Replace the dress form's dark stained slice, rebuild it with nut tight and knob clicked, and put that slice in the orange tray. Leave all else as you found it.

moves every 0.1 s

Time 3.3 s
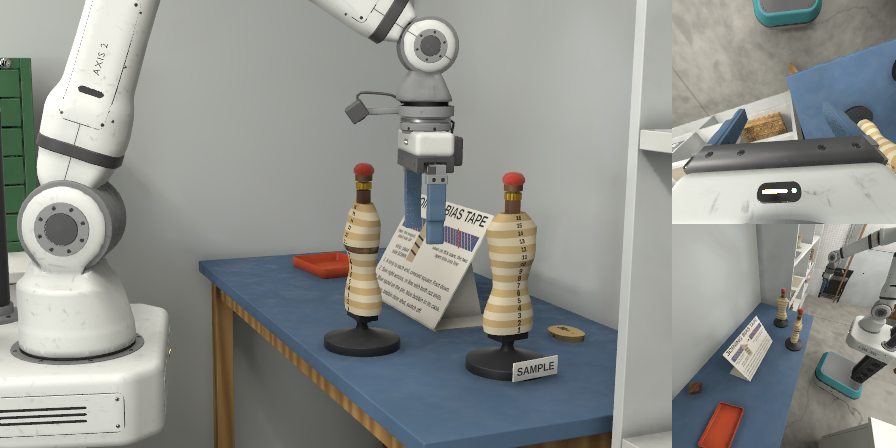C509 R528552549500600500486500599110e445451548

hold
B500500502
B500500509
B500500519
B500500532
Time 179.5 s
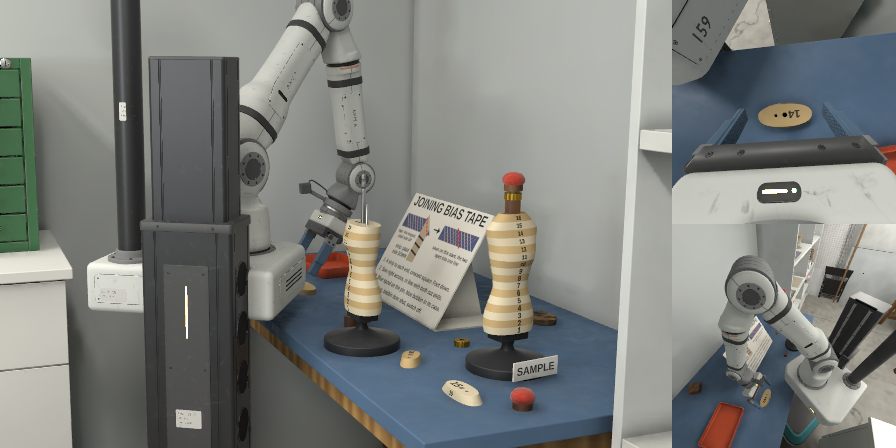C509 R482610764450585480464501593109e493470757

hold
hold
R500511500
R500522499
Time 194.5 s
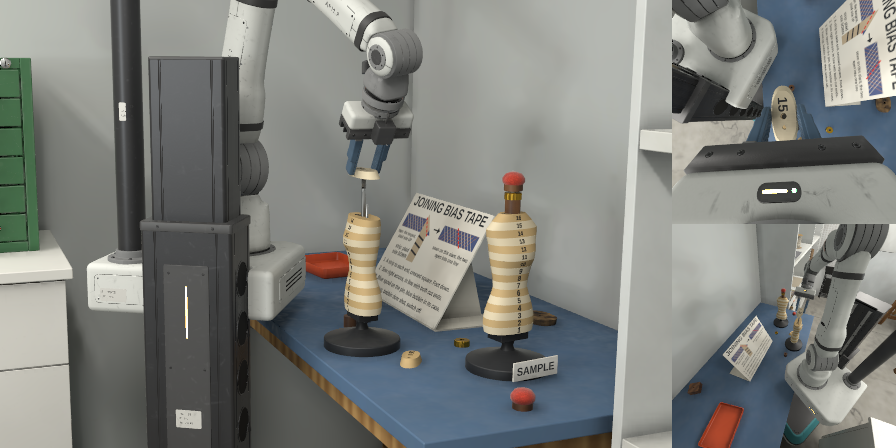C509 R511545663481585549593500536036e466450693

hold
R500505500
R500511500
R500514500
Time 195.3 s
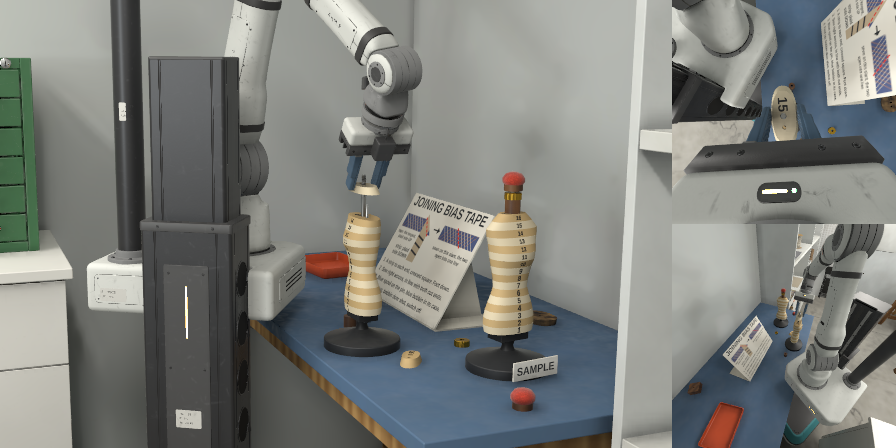C509 R511552663481585549593500536036e469451691

hold
hold
hold
R499509500
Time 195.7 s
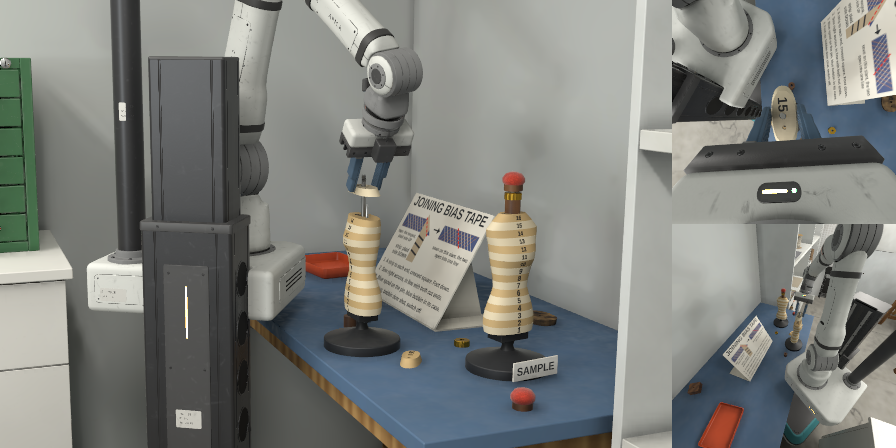C509 R511553663481585549593500536036e469451691

R500518500
R500522500
R500520500
R500515500
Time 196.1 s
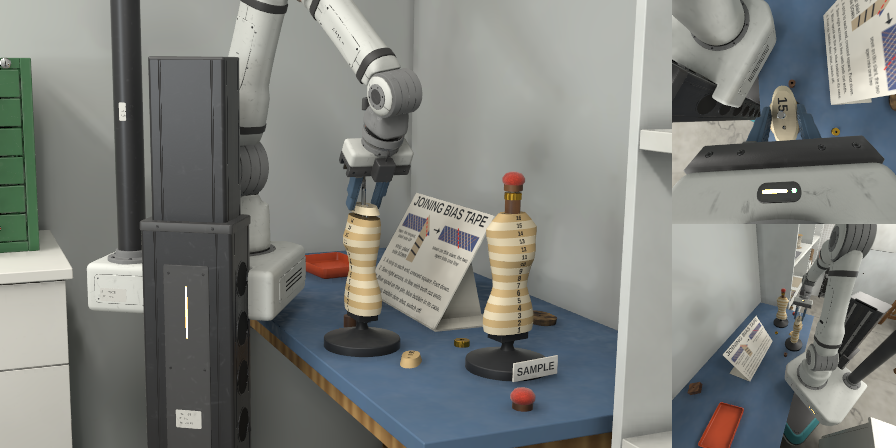C509 R511561663480585549593500536036e472452687

R500509500
hold
hold
R500501500500500500517
R500500500500500500521
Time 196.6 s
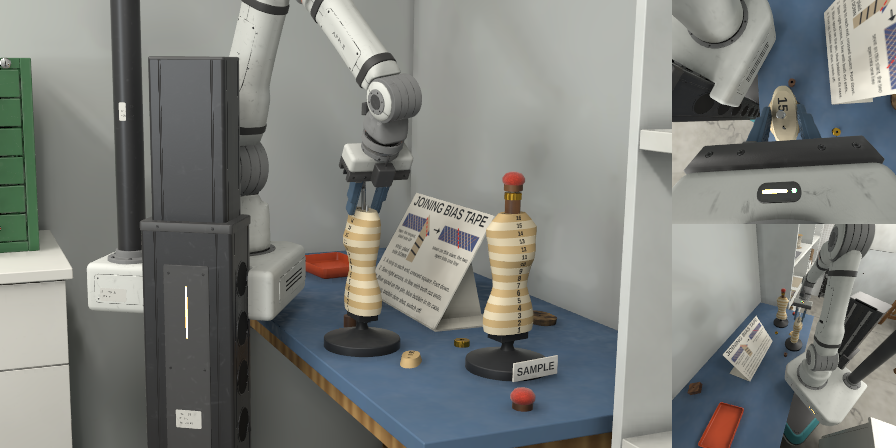C509 R511562663481585549593500536036e473453686

hold
hold
hold
hold
hold
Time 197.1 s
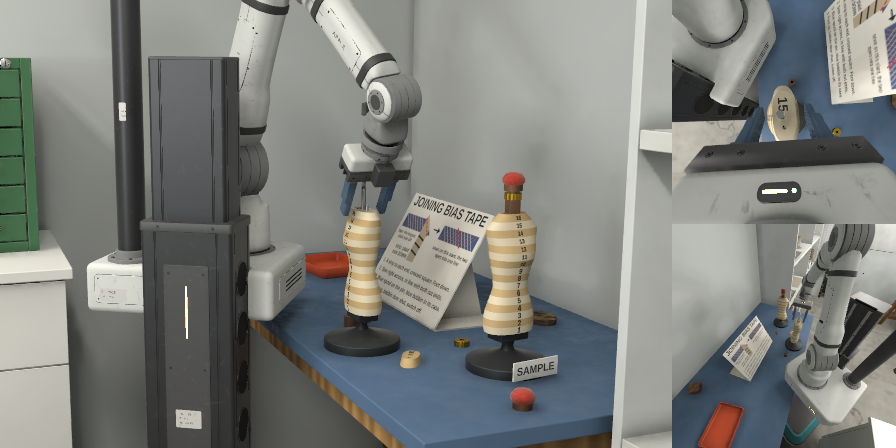C509 R511562663481585549593500536057e473453686

R501498499500501500500
R503491492500503500500
R506485483500505500500
R512492468500509500500
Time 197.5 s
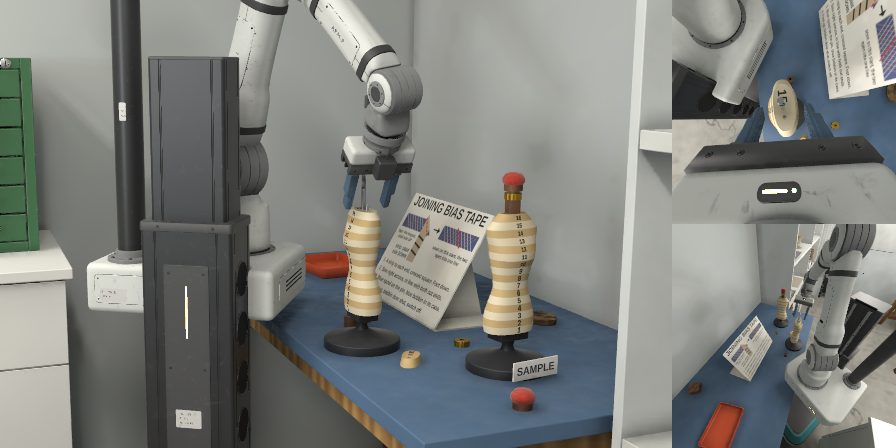C509 R512559660483585550595500533057e473453685

R516506458500512500500
R518525460500515500500
R517540471500516500495
R516550485500517500500
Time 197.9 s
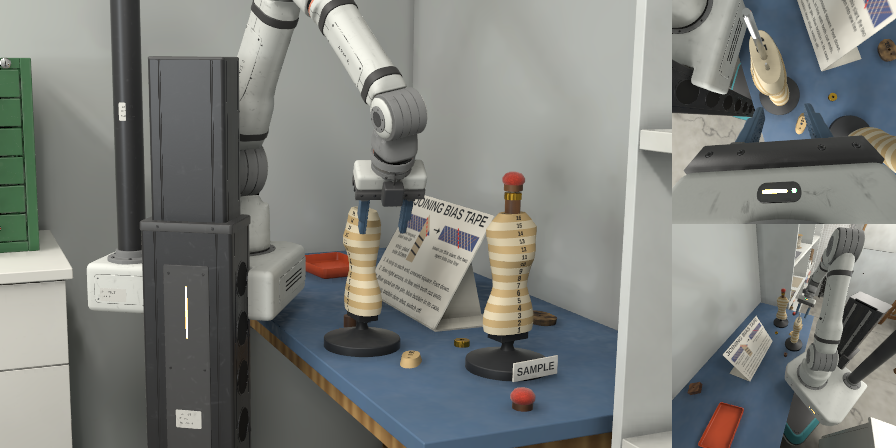C509 R520570644494585553599500510053e479459672

R516554493500518500500
R517555498499517499500
R518555499499516499500
R518554498499515500500
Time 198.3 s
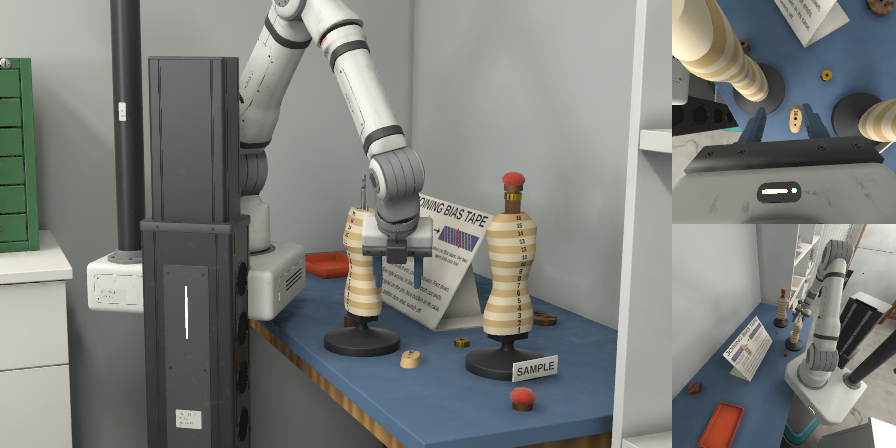C509 R527593642507585553599500486052e487469660

R517553496500513500500
R513545497499509500500
R509535498
R505519499499501499500
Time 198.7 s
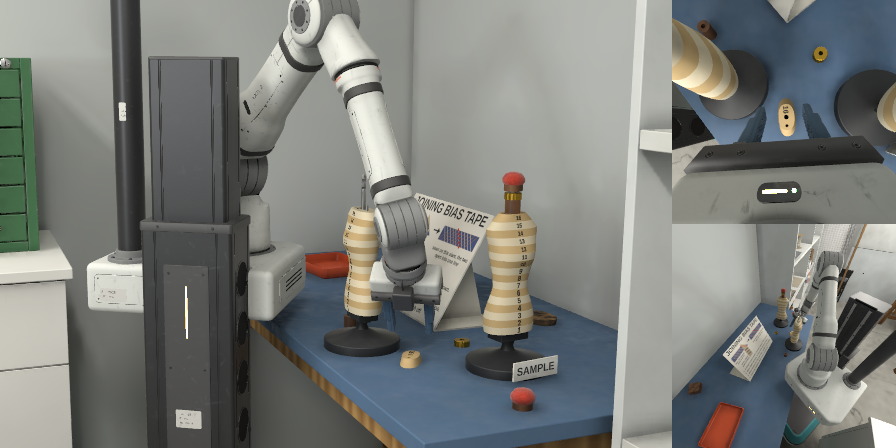C509 R531609641512585552597501476052e495480651

hold
hold
hold
hold
hold
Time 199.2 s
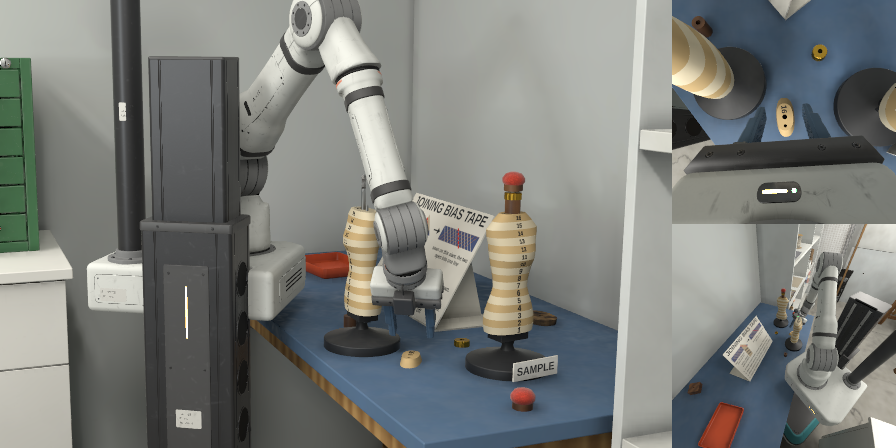C509 R532610641513585551597500476052e495481650

R500511500
R500522500
R500526500
R500520500
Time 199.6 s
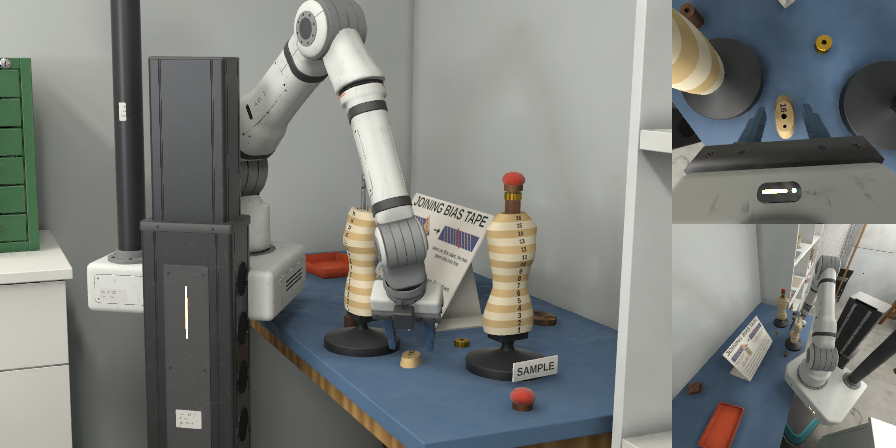C509 R532617641513585551597500476052e498486647

R500511500
hold
hold
R499500501500500500460
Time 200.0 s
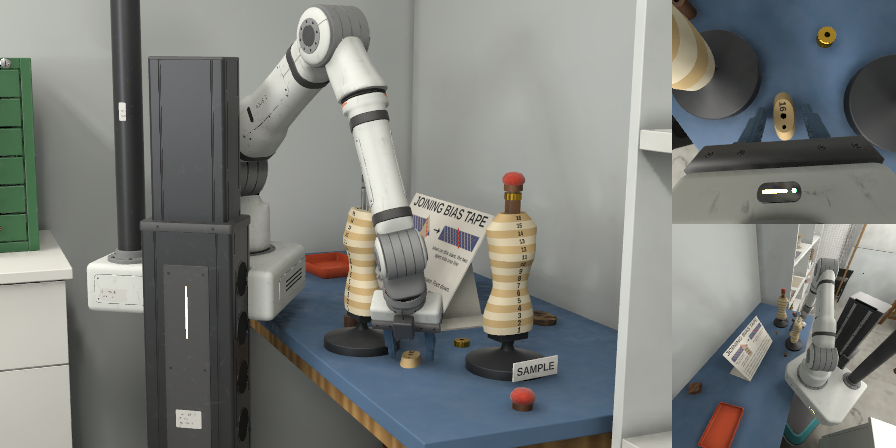C509 R532620641513585551597500476052e499488645

R499500500500500500460
R500500500500500500460
R500500500500500500460
R500500501500500500460
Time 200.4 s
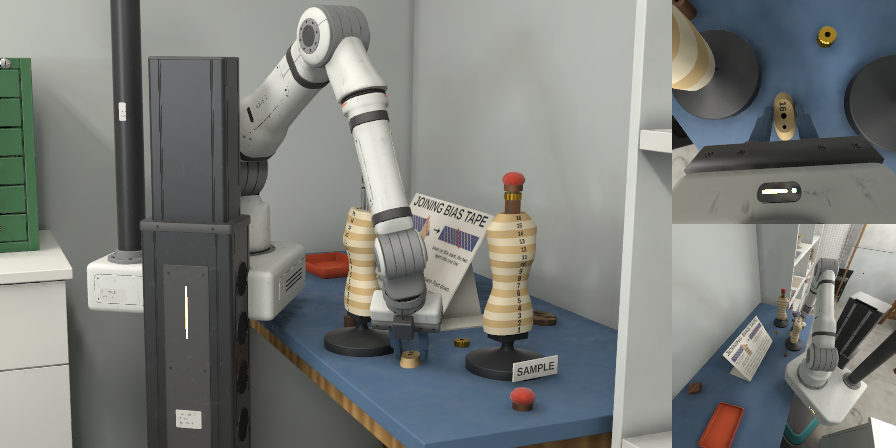C509 R532620641513585551597500476032e498488645

hold
hold
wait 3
R499486501500498500500
R498471503500496500500
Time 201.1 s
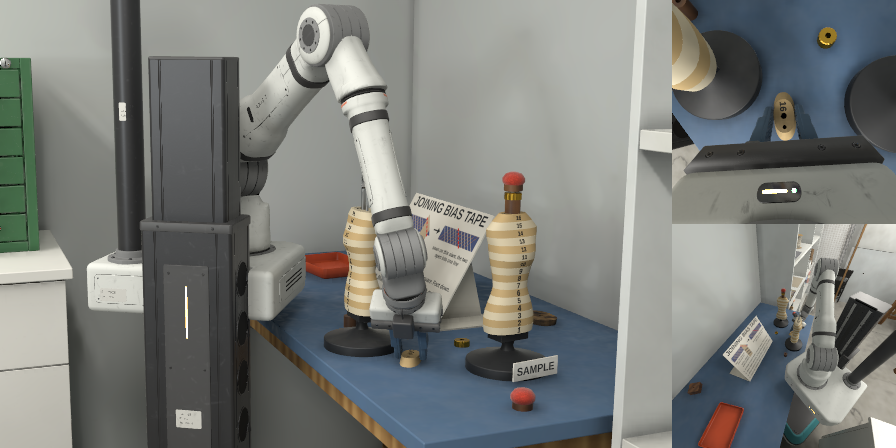C509 R532619641512585552597500477031e498487646

R497457505500494500500
R496451506500492501500
R498447504500491501500
R499446503501490500500
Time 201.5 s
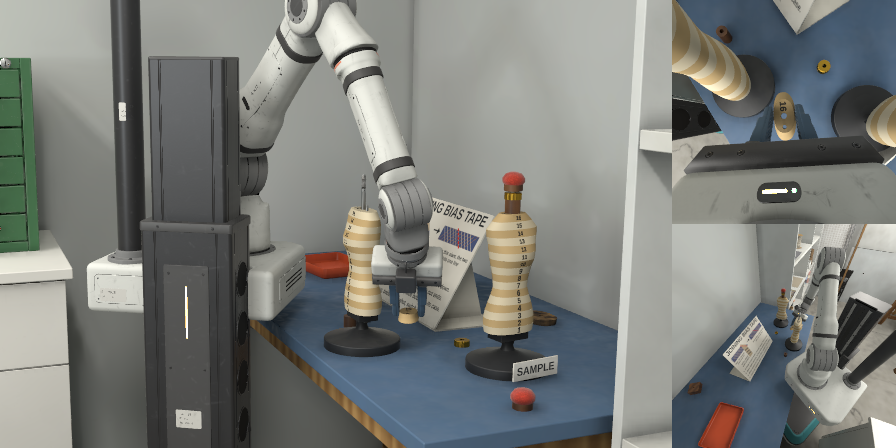C509 R530599643507585552599500487031e492474656

R499445503501489500500
R499446503500488500500
R498446504500487500500
R497446504501487500500
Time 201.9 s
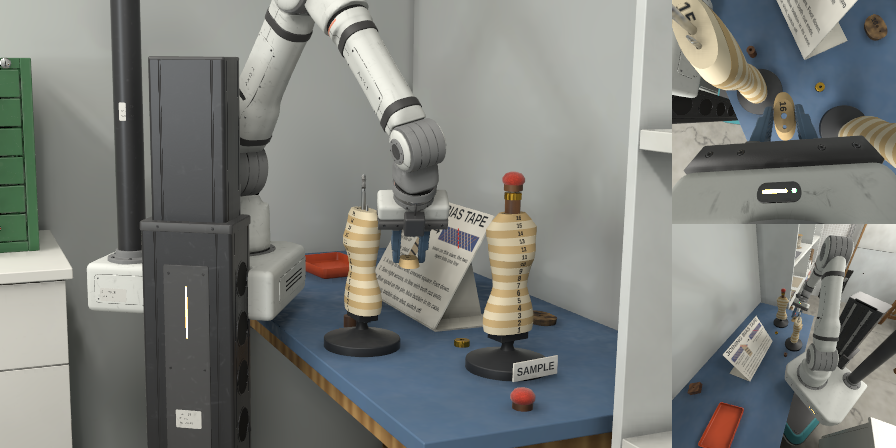C509 R530580644499585552600500502031e486465667

R495446505501488501500
R493447508500488501500
R490449512500488500500
R486450515501489500500
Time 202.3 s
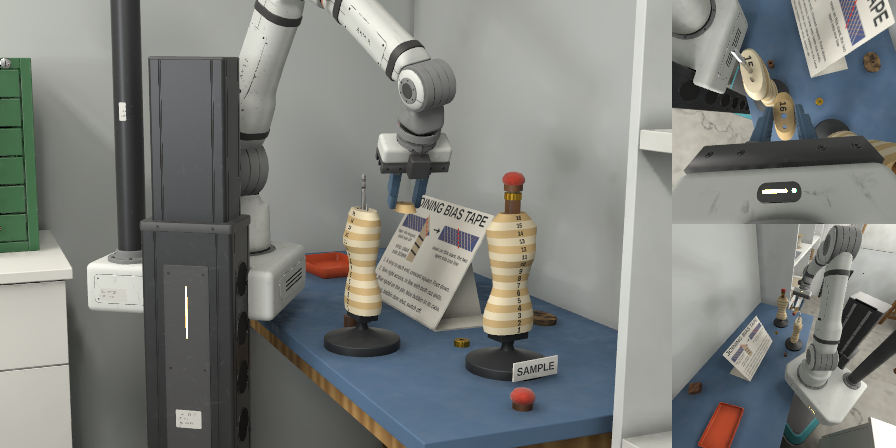C509 R527555647489585551598500521031e480458677

R480456520501490500500
R475463525501491501500
R470479530500493501500
R469494530500495500500
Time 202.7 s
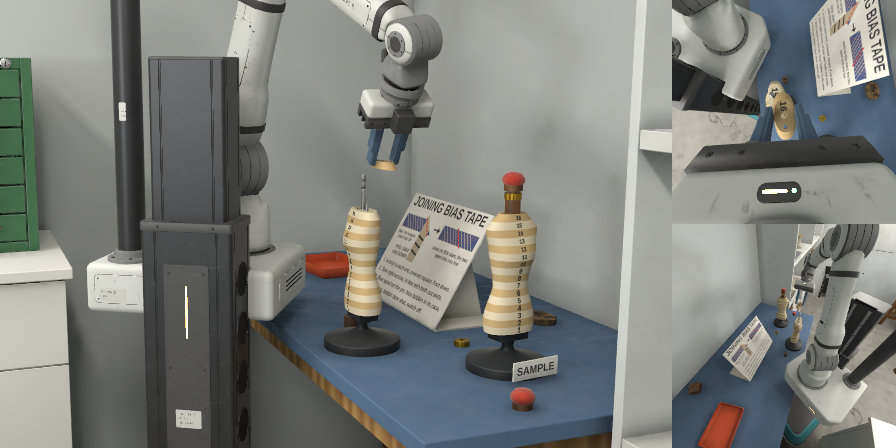C509 R519540655483585550595500533030e469451690

R477508522501497500500
R488515511
R497515503
R500509500
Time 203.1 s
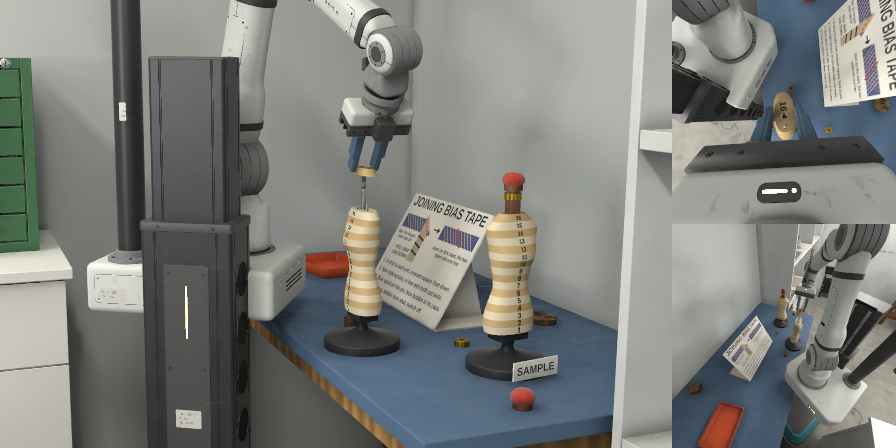C509 R511544663481585550593500536030e466450694

R500504500
hold
hold
hold
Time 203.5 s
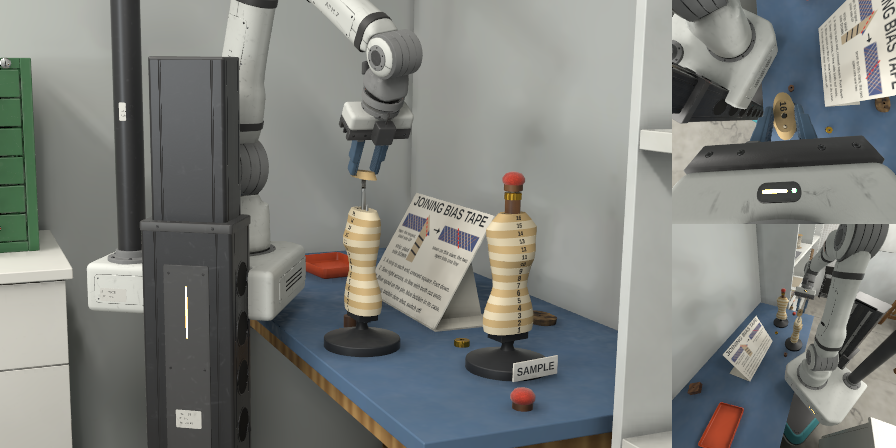C509 R511545663481585550593500536030e466450693

R500506500
R500511500
R500514500
R500513500
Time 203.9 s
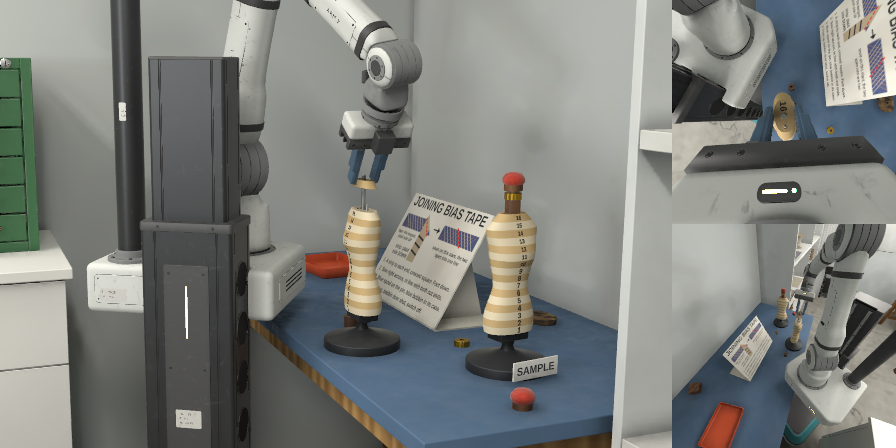C509 R511550663481585550593500536030e468451692

R500511500
R500508500
hold
hold
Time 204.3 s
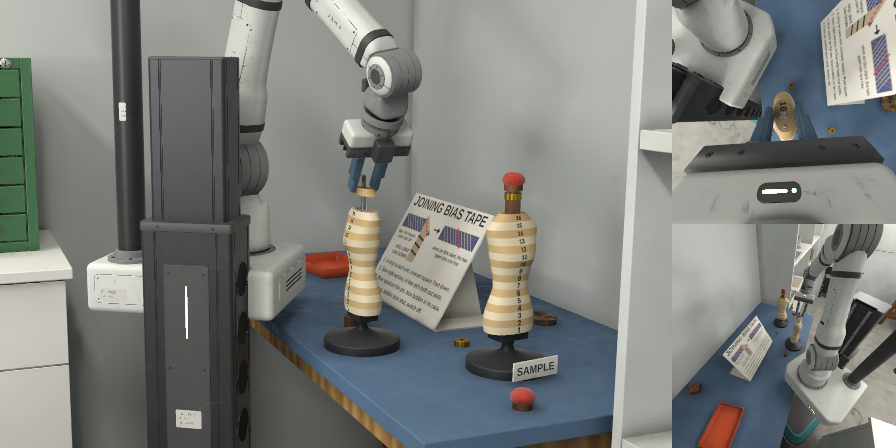C509 R511552663481585550593500536030e469451690

hold
R500506501
R500512500
R500515500
R500516500
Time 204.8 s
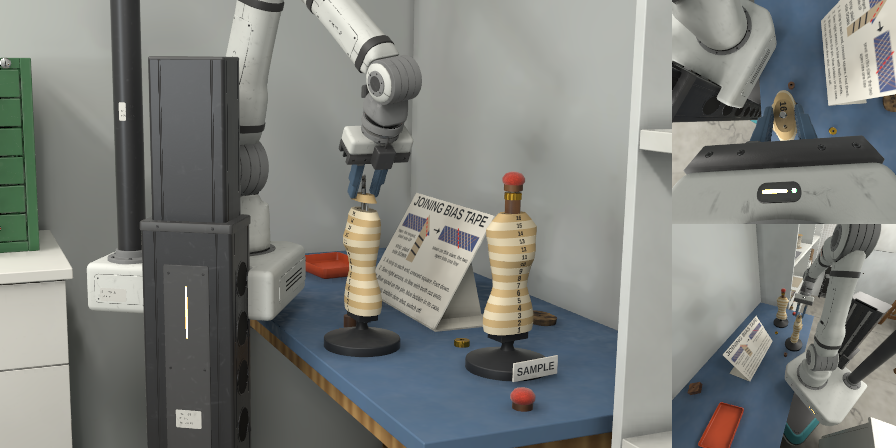C509 R511555663481585550593500536030e470452689

R500512501
R500508500
hold
hold
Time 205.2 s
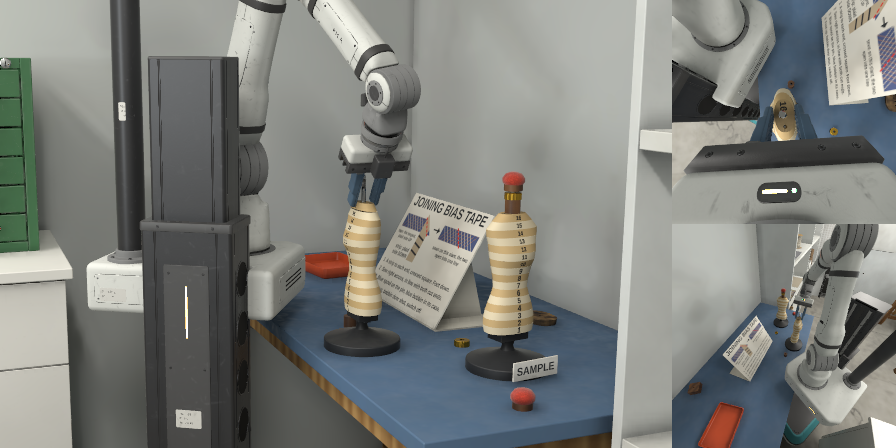C509 R511559663482584550593499536030e472452687

R500502500499500501518
R500500500499500501522
hold
hold
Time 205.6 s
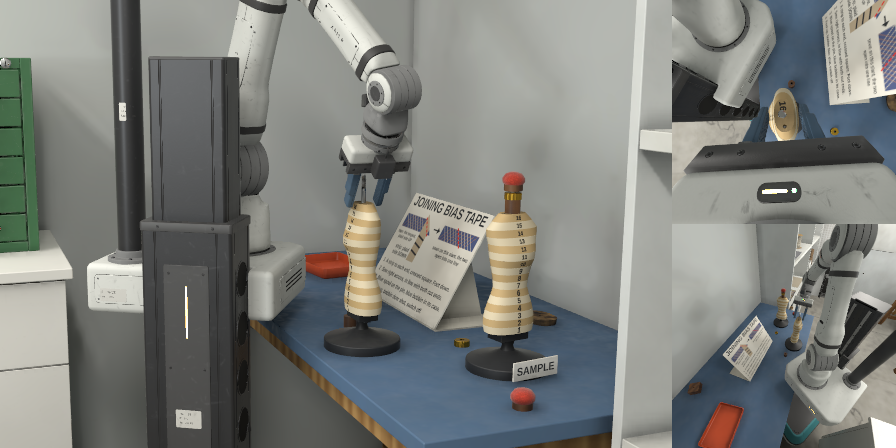C509 R511559663481585550593500536048e471452688

hold
R500497501
R498487506500497500500
R495477513500494500500
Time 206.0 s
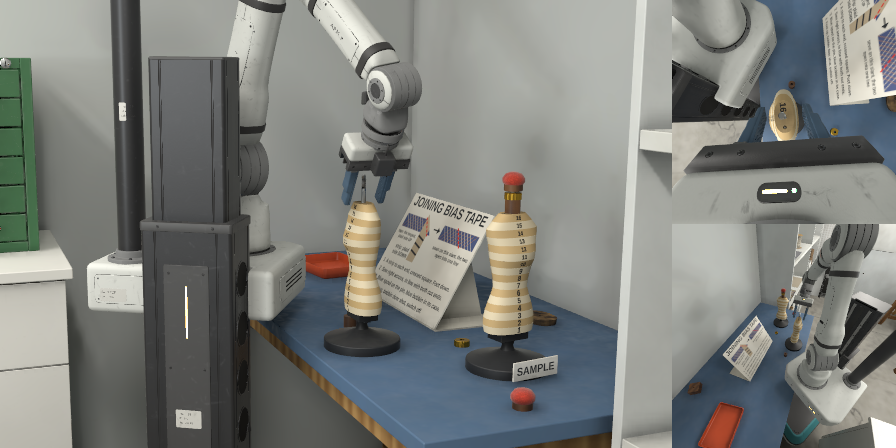C509 R511558663481585550593500536052e470452689

R495476527500488500500
R497482539500482500500
R504497545500478500500
R510512544500475500500
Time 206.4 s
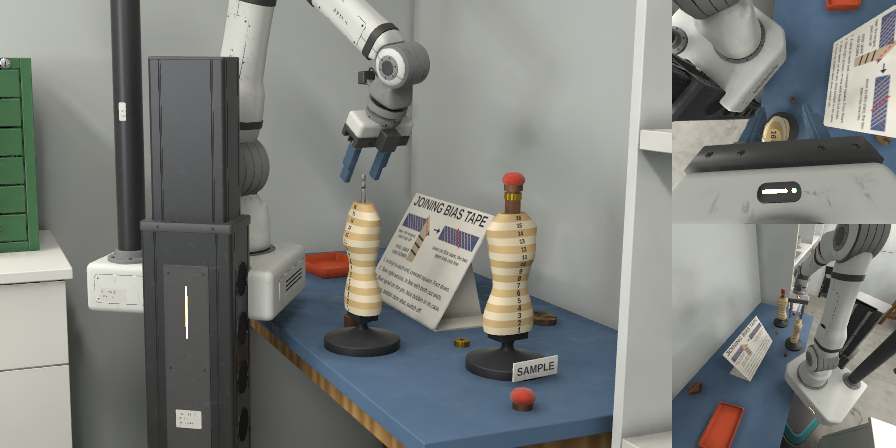C509 R510549676471585544584500554052e465449699

R514528537500473500500
R515538529501473500491
R510546521501472500500
R506549515500472500500
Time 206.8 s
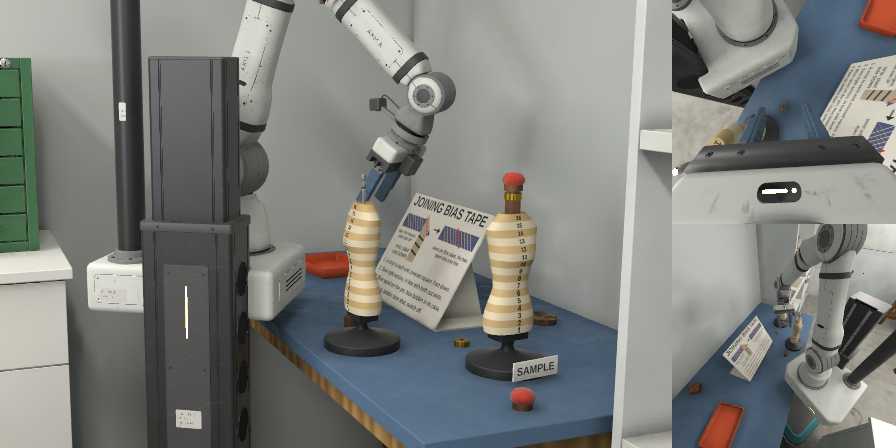C509 R516564691455585528553500585047e478452699

R500551510500472500500
R495552506500473500500
R490552501500475499500
R486552499500477499500
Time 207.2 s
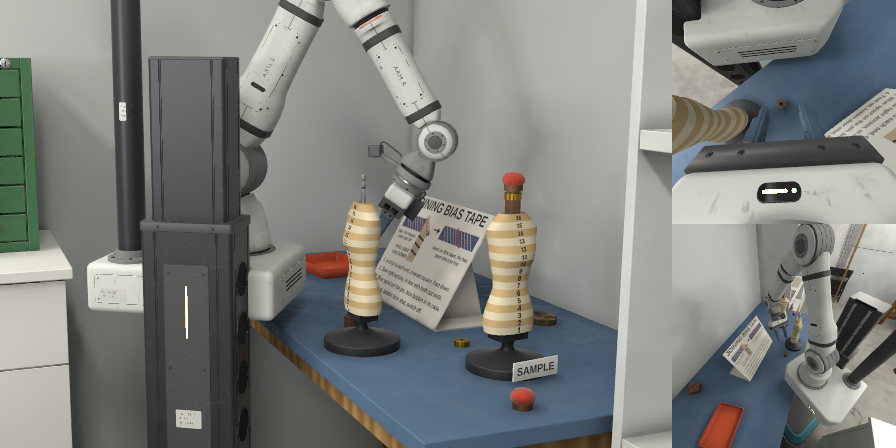C509 R514586693447584509517500599043e495458700

R483550498500481499500
R482548497500485499500
R485540497500491499500
R489530498
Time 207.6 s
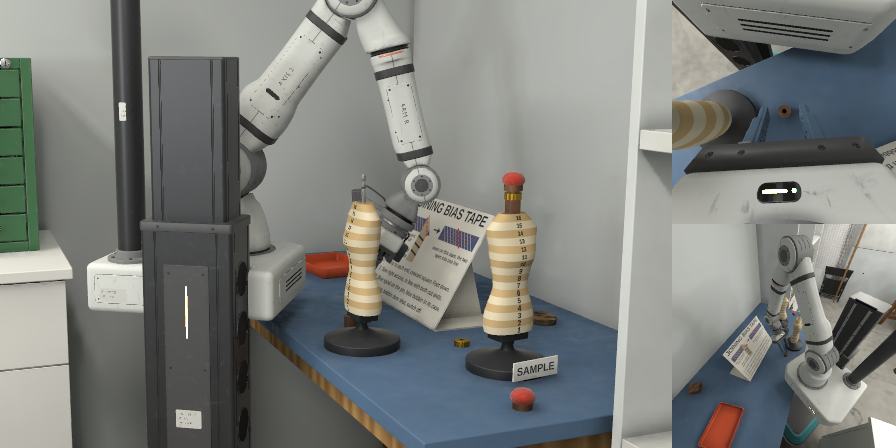C509 R507605693447585497495500600043e509467700

R495516499
R498506499
hold
hold
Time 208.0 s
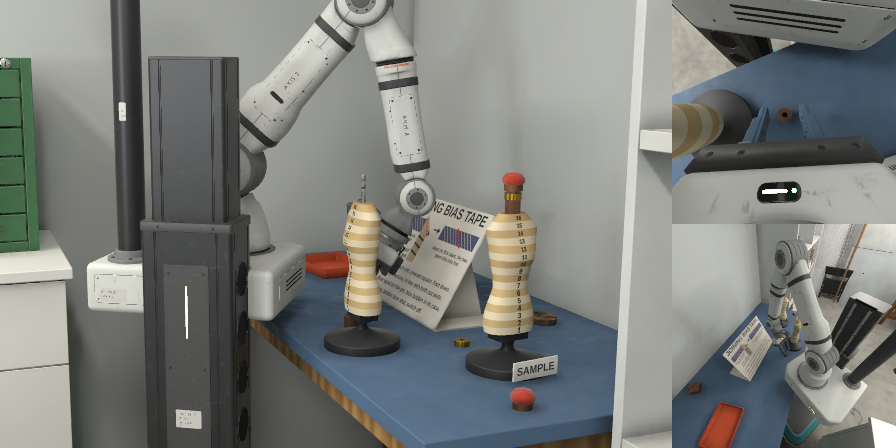C509 R506610692447585497494500600043e513470699

R500511500
R500522500
R501525500
R501520500
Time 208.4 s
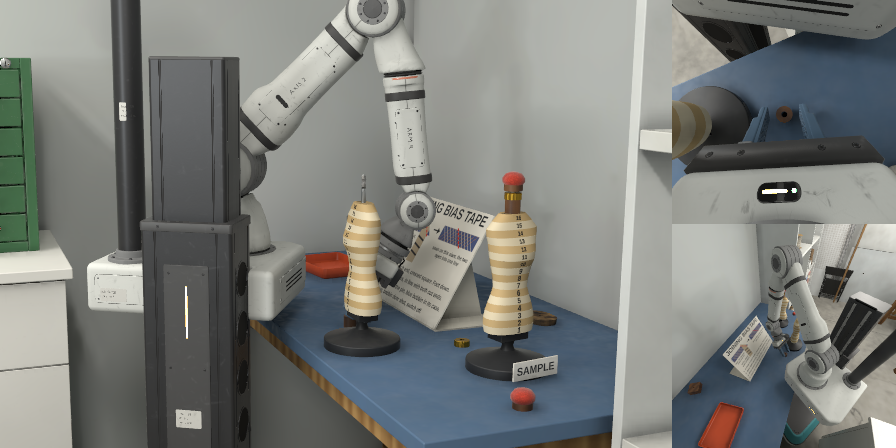C509 R506617692447585497494500600043e519475697

R500511500500500500500
hold
hold
R499500500500500500460
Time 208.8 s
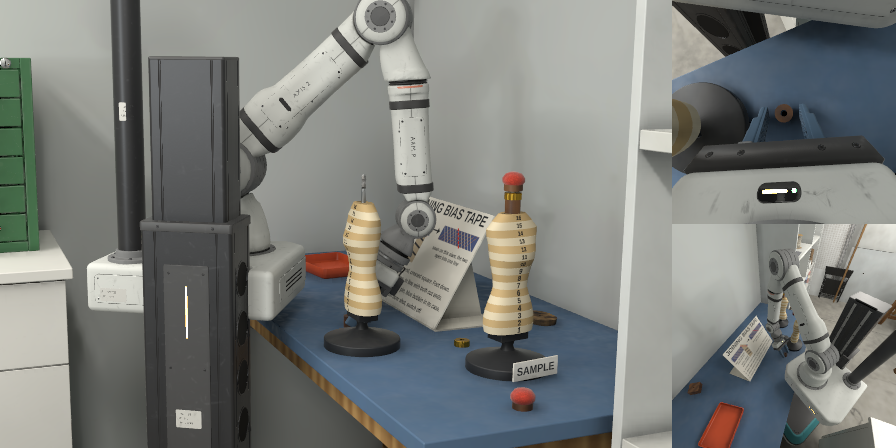C509 R506620692447585497494500600043e521478697

R500500500500500500460
R500500500500500500461
hold
hold
